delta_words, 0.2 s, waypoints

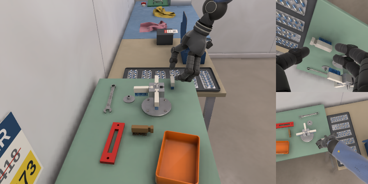R 134 416 683, -42 91 -1, 28 12 -95, 57, tips 0 -41 167, 15 39 169, -15 38 168. Base. Camera 1360, -3 59 80, 100 5 0

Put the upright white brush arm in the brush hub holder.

R left 6 up 4 near 4 tipaway 4 ccw 18 tipright 6 close 19t500509492i500489491m500489492 B500500500
